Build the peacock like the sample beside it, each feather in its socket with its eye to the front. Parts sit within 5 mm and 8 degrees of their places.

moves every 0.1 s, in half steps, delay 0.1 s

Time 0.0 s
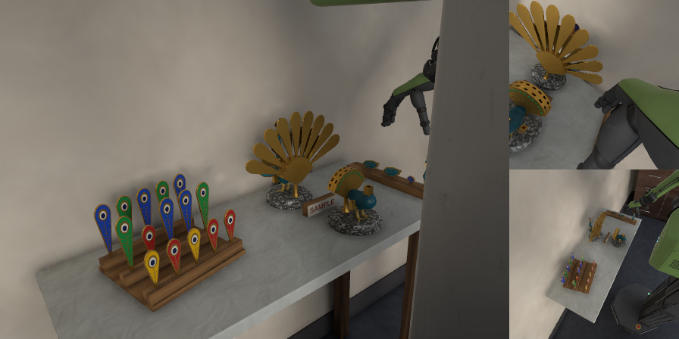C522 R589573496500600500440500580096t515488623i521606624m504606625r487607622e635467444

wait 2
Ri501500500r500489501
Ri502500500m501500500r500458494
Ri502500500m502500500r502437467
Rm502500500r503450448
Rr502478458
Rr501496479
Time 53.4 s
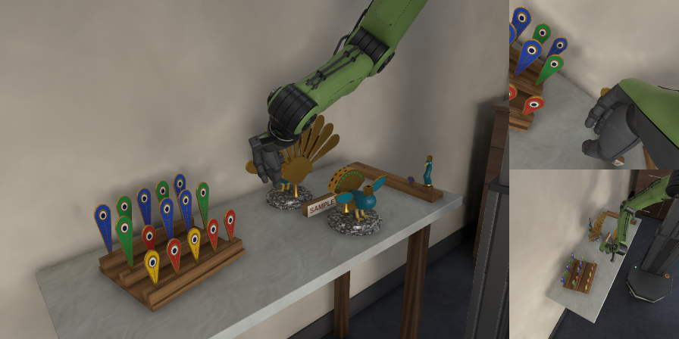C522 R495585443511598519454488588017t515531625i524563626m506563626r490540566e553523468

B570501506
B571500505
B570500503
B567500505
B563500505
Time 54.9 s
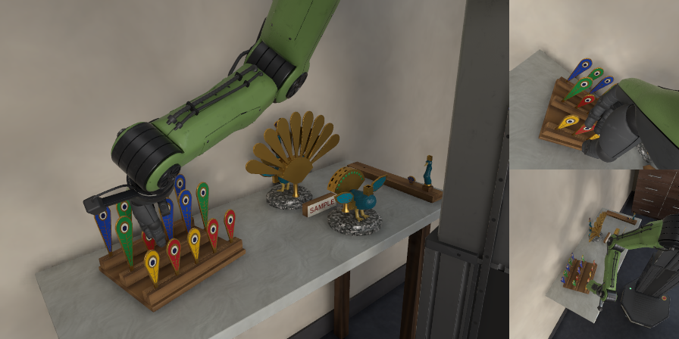C522 R453585399510598519451488586017t515531625i524563626m506563626r490540566e506523422

hold
hold
hold
hold
R500508511501496498500
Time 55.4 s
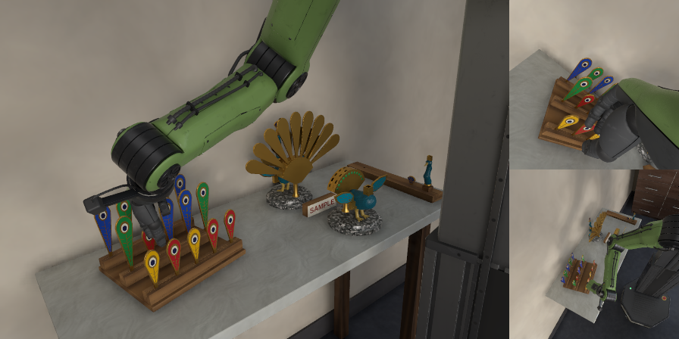C522 R452585399510598519451488586017t515531625i524563626m506563626r490540566e507523422

R497518523502490494500
R497526542505482493500
R497528557508478492500
R499530567508474491500
R500530570509474489500
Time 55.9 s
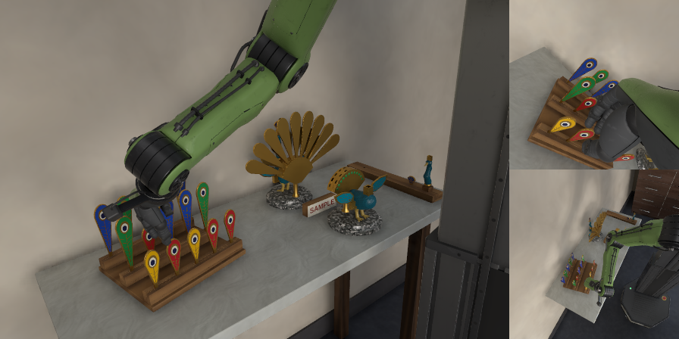C522 R452591410513596526437488577017t515531625i524563626m506563626r490540566e508518429

R500532565507476488500
R499536558505478489500
R499542537500488491500
R499544517496498494500
R498540506495502496500
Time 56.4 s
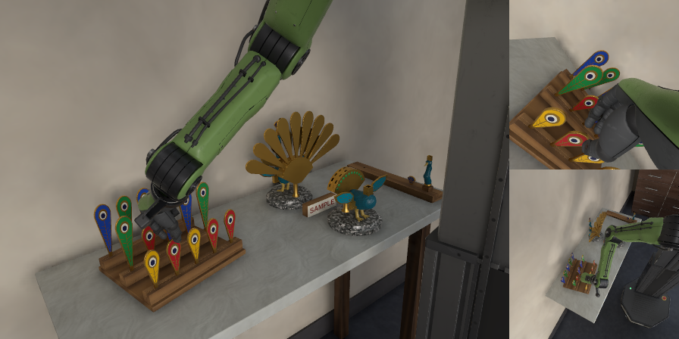C522 R451602423518594530426493567017t515531625i524563626m506563626r490540566e509516431

R499530502497502497500
R500518500
hold
hold
hold
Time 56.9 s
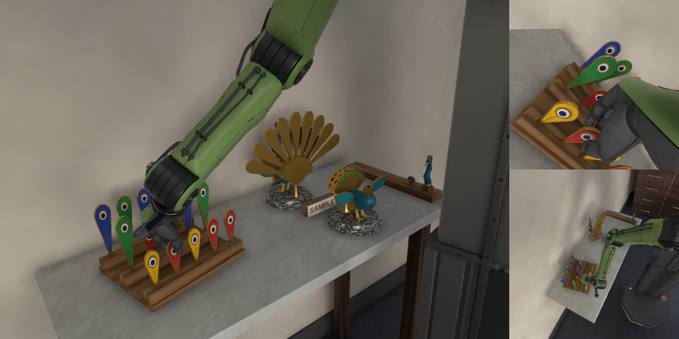C522 R451606423520594528427495568017t515531625i524563626m506563626r490540566e510519429

Rt500506500i500494500m500494500
R500498500500500500500
Rt500506500i499493500m500494500
R500500500t500505499i499493499m500494499
Rt500505500i500493500m500494500
Rt500502500i500496500m500497500
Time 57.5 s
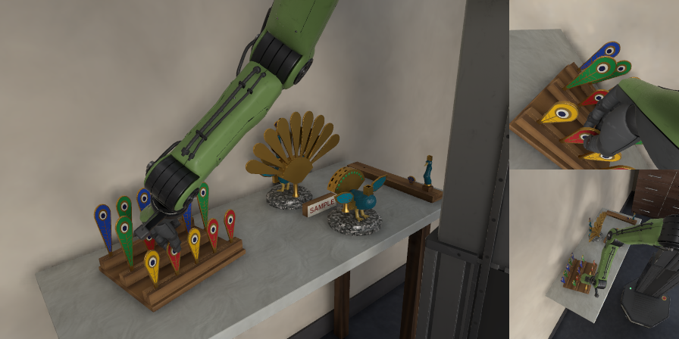C522 R451606423520594528427495568002t515538625i524555626m506555626r490540566e510518429

Rt501505498i499498498m500499498
Rt501510496i498496497m500497497r500500497
Rt502512495
Rt501511497i499495498m499495498r500500497
Rt501509497i499494498r500500497
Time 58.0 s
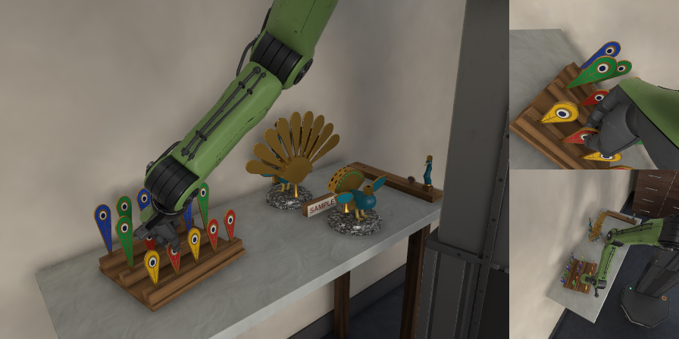C522 R451606423520594528427495568000t515540624i523554626m507554625r490540563e510519429

hold
Rm500495498r500500497
Rr500498499
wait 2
Rr500499500
hold
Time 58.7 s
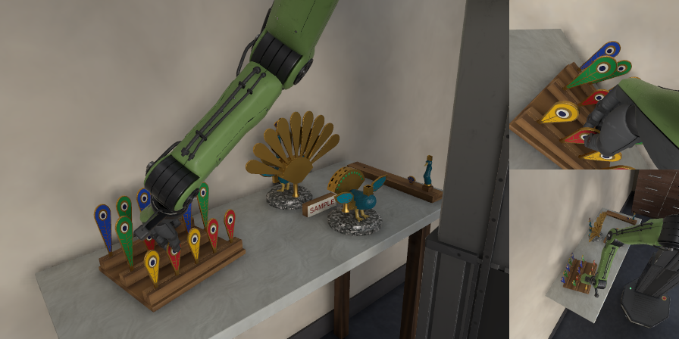C522 R451606423520594528427495568000t515539624i524554626m506554625r490537560e510519429

Rr500499500
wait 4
R501492498
R503484497502498501500
R503476497503498503500
R504476495
R504478495503498503500
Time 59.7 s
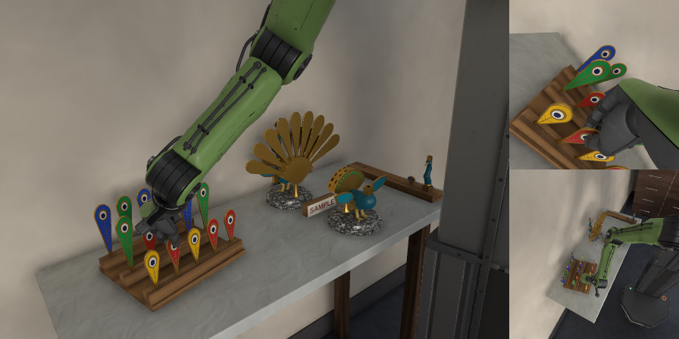C522 R452601422518594530426493567000t515539624i524554626m506554625r490537560e509516431

R503480497
hold
R501496498
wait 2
R514500502502500496500
R531500503503502493500
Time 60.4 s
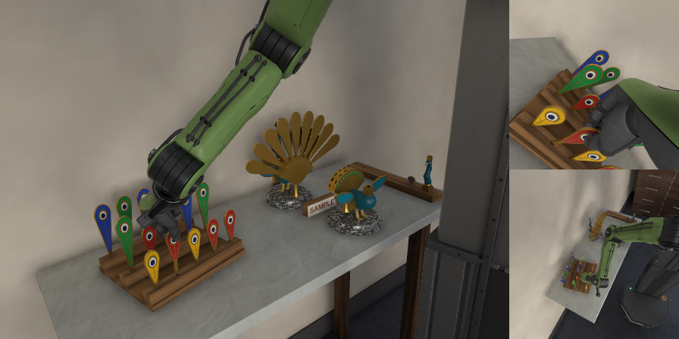C522 R452599422517594531426491566000t515539624i524554625m506554625r490537560e510515433

R556498507507502490500
R574494510508504486500
R594490519512504481500
R605484524516504479500
R611480531517506475500
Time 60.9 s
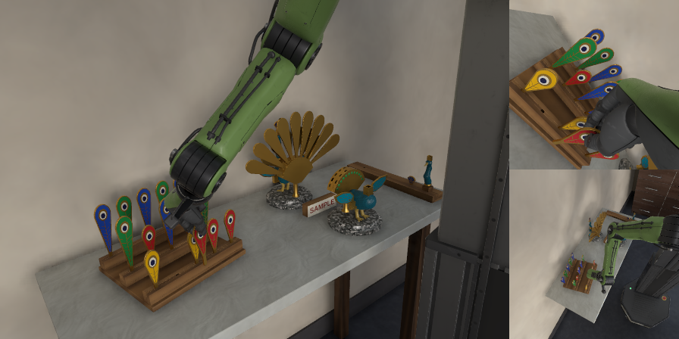C522 R474597427531587539427496568000t515539624i524554625m506554625r490537560e518513437

R609476536520506474500
R605474546523506473500
R601474555525506472500
R594476565526506470500
R591478572529506469500
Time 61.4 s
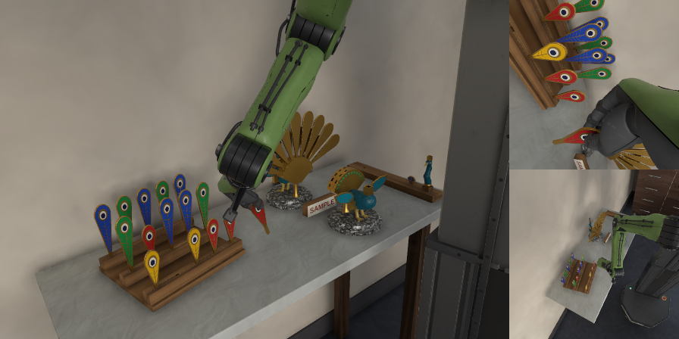C522 R499590439550570551429498571000t515539624i524554625m506554625r490537560e528508442

R585480581529508469500
R578484586529508469500
R569492587525508472500
R563498582522508475500
R551506568514508482500
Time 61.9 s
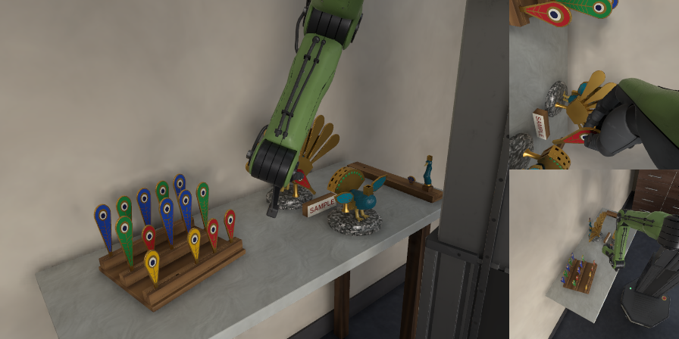C522 R520585461568540561434499575000t515539624i524554625m506554625r490537560e535506444

R541512551509508489500
R528514532
R516514518501504498500
R508508508
hold
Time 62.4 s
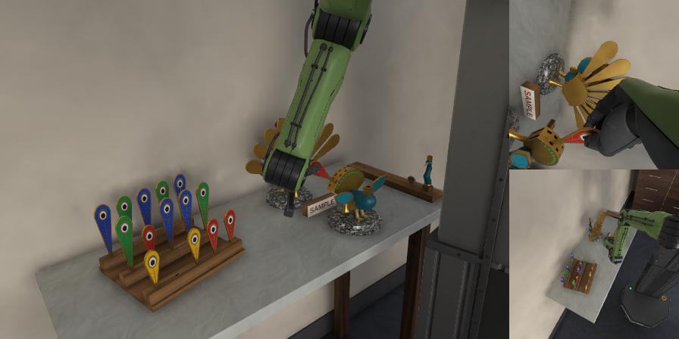C522 R528588471574531559438499579000t515539624i524554625m506554625r490537560e538507442

hold
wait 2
R504502502
R507504505
R508506508
R508506508498500499500
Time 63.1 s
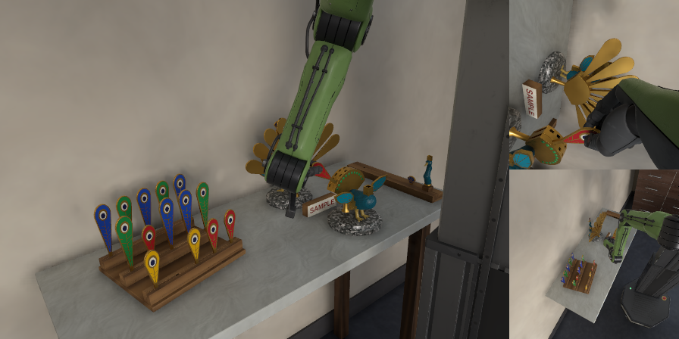C522 R529589472575531559438499579000t515539624i524554625m506554625r490537560e538507442

R505506504
R502502501500500500500
hold
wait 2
R506504502500502500500
R510508507499502502500
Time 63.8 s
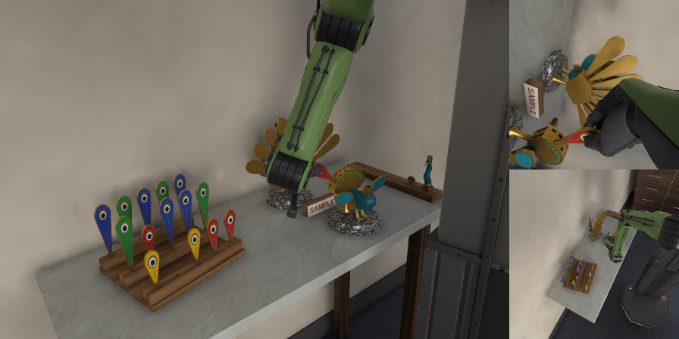C522 R530589473575532558439500579000t515539624i524554626m506554625r490537560e538508442

R511510509499502502500
R509510508
R507506505500502500500
hold
hold
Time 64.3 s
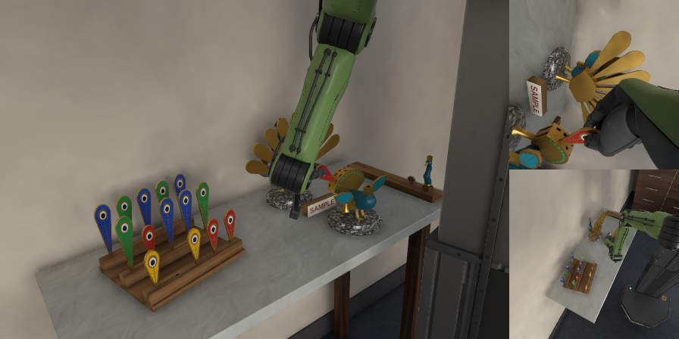C522 R532591474576532557440499580000t515539624i524554625m506554625r490537560e539508442

Rt501507498i499496499m500496499r500499501
R500502500t500502499i500499499m500499499r500500501
Rt500499500i500501500m500501500r500501500
Rt500498500i500502500m500502500r500501499
Rt500497500i500503500m500504500
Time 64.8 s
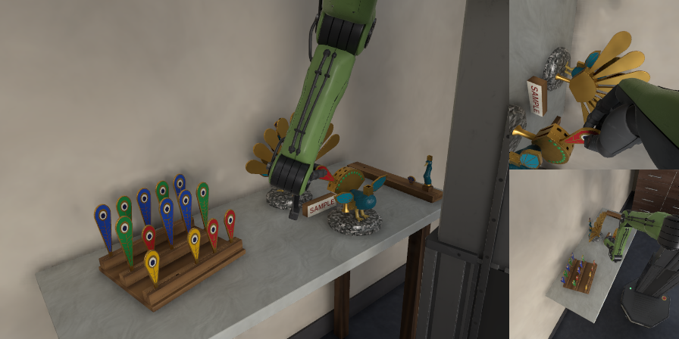C522 R532592474576532557440500580003t515537624i524555626m506555626r490538560e539509441

R501498498t500496500i500505500m500505500
R492488492500498500500t500495500i500507500m500507500r500501503
R480480485502496501500r500501504
R467474477502494501500r500502504
R453472468499490502500t501499500r500502503
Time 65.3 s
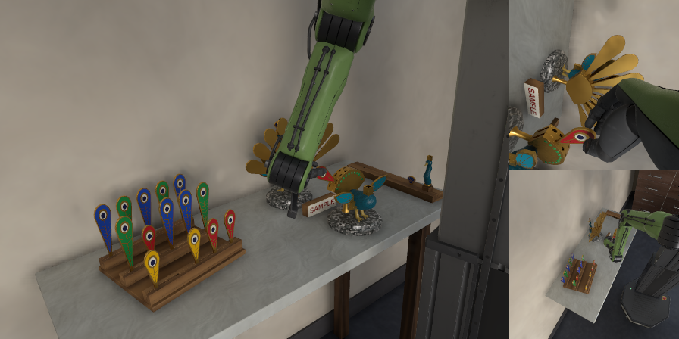C522 R528588472574532559438499578016t514532624i524562625m506563625r490539564e538507443

R433470458494486508500r500501502
R418470449491482516500t500499500
R407472444488482523500r500500501
R399476441487482529500
R395484441483484534500
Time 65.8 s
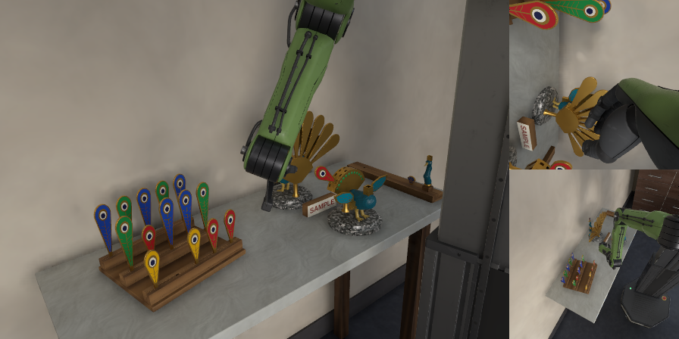C522 R503581457556551566427493568017t515531624i524563626m506563625r490540566e527502446

R392490442481486540500
R394498443476488540500
R397504442473488541500
R399508441469490541500
R402510440467492540500
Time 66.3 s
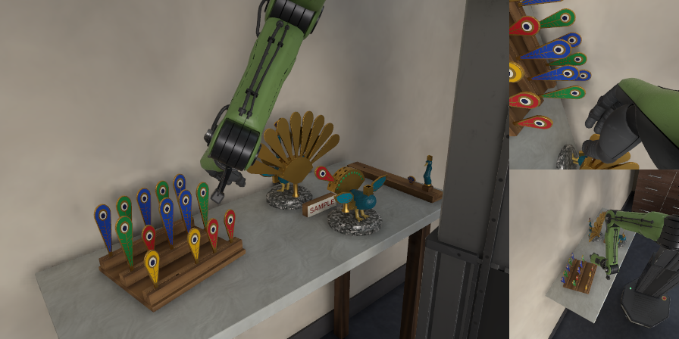C522 R478583443529578556425482563017t515531624i524563626m506563625r490540566e514500445

R404510434464492537500
R410508432462492532500
R422504433464492528500
R438500442469492521500
R456496455478494516500
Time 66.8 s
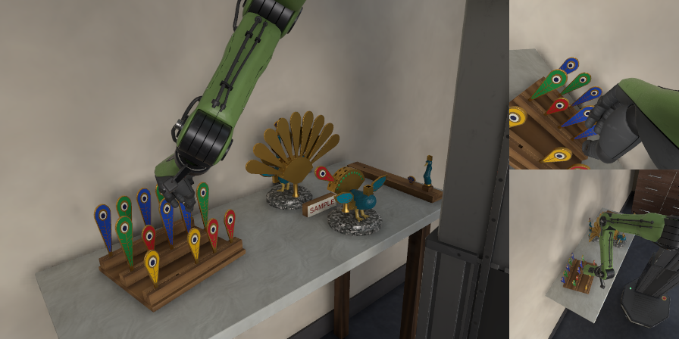C522 R454585423501596528425482564017t515531624i524563626m506563625r490540566e506498443

R471496468484496511500
R486496483
hold
hold
hold
R500506500
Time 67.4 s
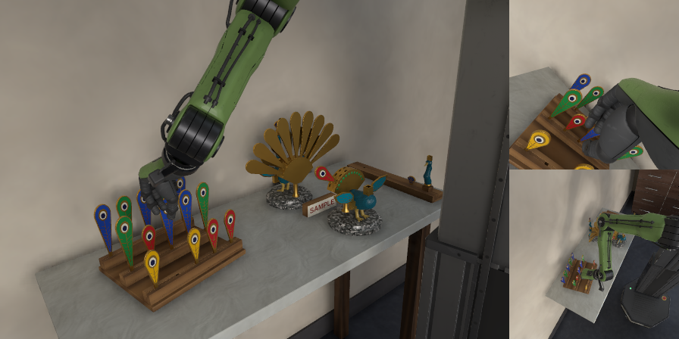C522 R451585420497597523425483564017t515531624i524563626m506563625r490540566e504498443

R500518500e500518500
R502534501e499534502
R503544499e499544502
R501540498e500540500
R501526498e500526500
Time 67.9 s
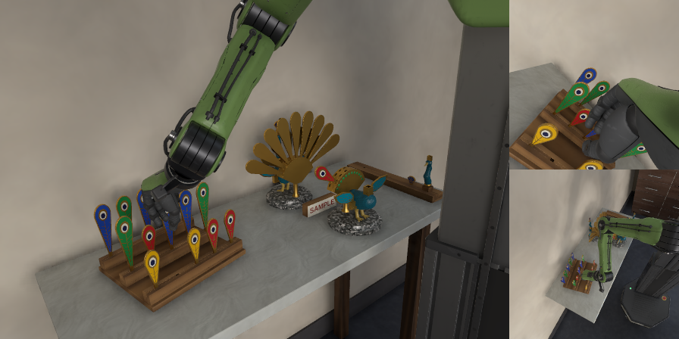C522 R451593420497597523425483564017t515531624i524563626m506563625r490540566e504506443

R500510500
hold
hold
hold
R491504492494500504500
R480510485487500505500
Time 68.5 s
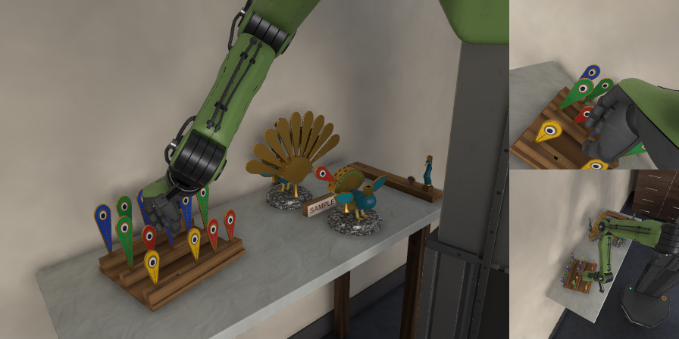C522 R451594420497597523425483564017t515531624i524563626m506563625r490540566e504507443

R467516475481500509500
R461520470476502509500
R470528478482502505500
R484536491489502500500
R494536498494502498500
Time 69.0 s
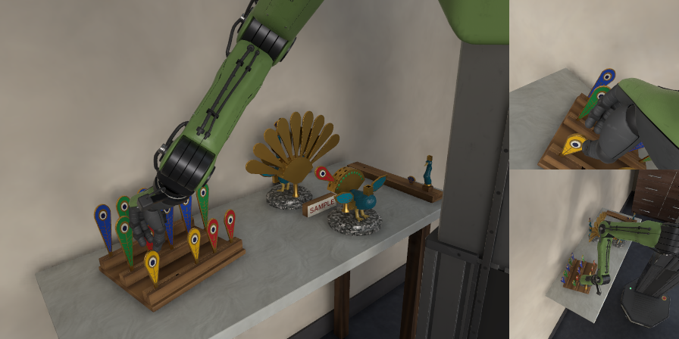C522 R443600414492599507426489567017t515531624i524563626m506563625r490540566e505513440

R500530500497502497500
R499518502499502497500
hold
R500500500
hold
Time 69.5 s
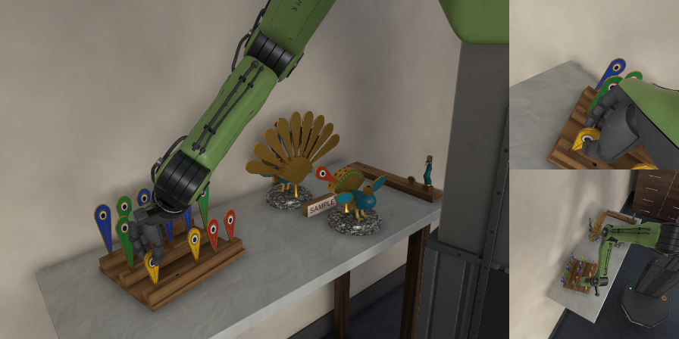C522 R443606414494600505427492568017t515531624i524563626m506563625r490540566e507517438

Rt500503500i500495500m500495500
Rt500504500
Rt500504500i500494500m500494500
Rt500504501i500494500m500494500
Rt500504500i500494500m500494500
Rt500505500i500494500m500494500
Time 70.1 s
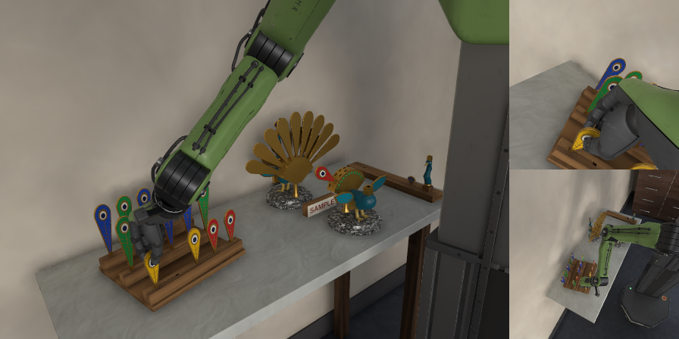C522 R443605414494600505427492568004t515536625i524555626m507555626r490540566e507517438

hold
Rt500506498i499497498m500498498
Rt501510496i498496497m499497497r500500497
Rt501512496i498496498m499496497
Ri499495498m499495497r500500497
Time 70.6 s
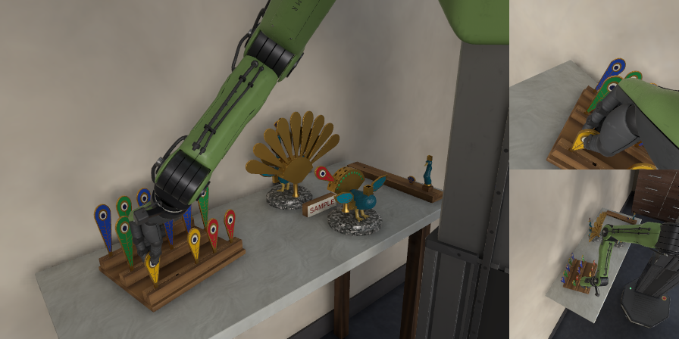C522 R443605414494600505427492568000t515538624i524553625m506553625r490540564e507517438

Ri499494498r500498499
hold
Rr500498499
Rr500498499
hold
Rm500495498r500499500
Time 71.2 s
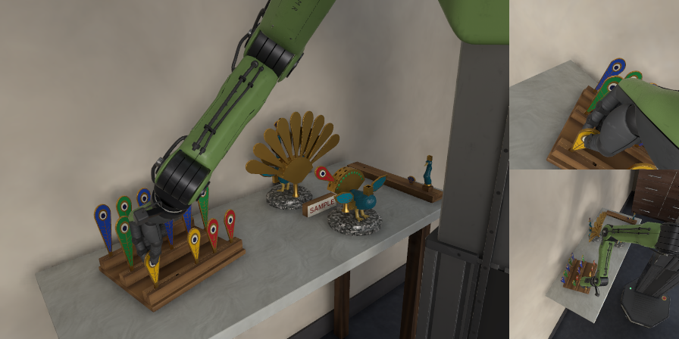C522 R443605414494600505427492568000t515538624i524553626m506553625r490537562e507517438

hold
hold
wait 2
R503488499502500501500
R505476498503498503500
R505468498503498503500
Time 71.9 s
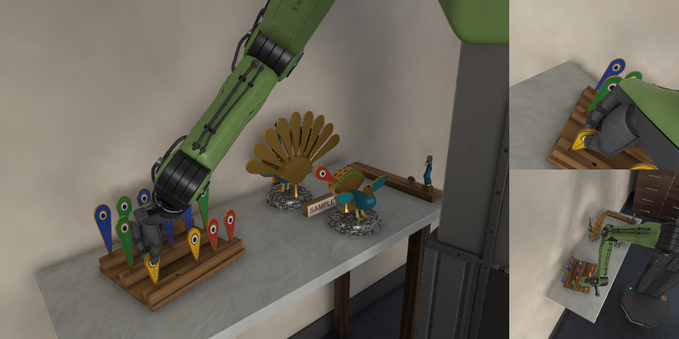C522 R443604414494600506427491568000t515538624i524553626m507553625r490537562e506515439

R506466496503498503500
R508460491506494502500
R511454485512488498500
R514448478520480494500
R520444474527472488500
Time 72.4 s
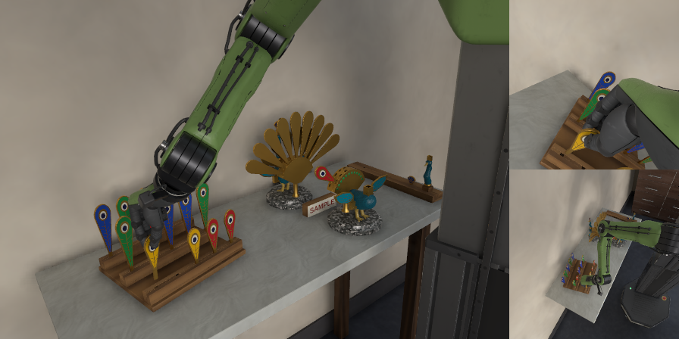C522 R445593412492599512423486562000t515538624i524553626m507553625r490537562e501507442

R523444473531468483500
R525446474533466479500
R523450477530470480500
R521456483526476485500
R516466489518482488500
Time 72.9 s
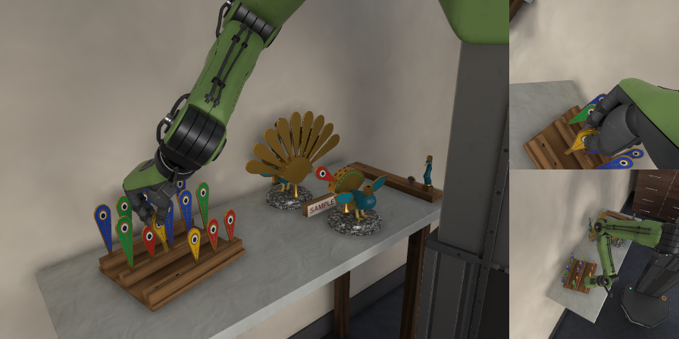C522 R451579406499593537407485534000t515538624i524553626m507553625r490537562e497503442

R511476494512488492500
R508488497506494496500
hold
hold
hold
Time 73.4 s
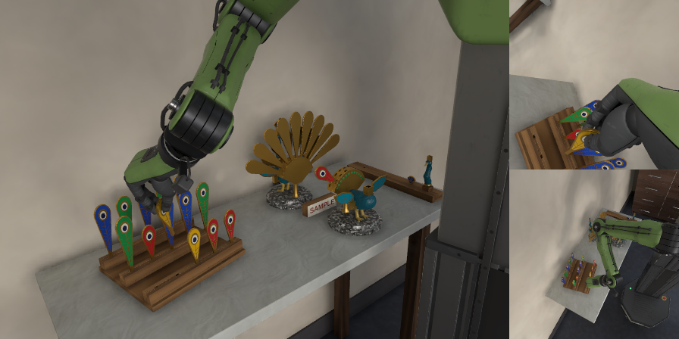C522 R453575406500590544404487526000t515538624i524553626m507553625r490537562e496502442

hold
hold
R498500499
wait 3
B499500497
B497500488
B493500475
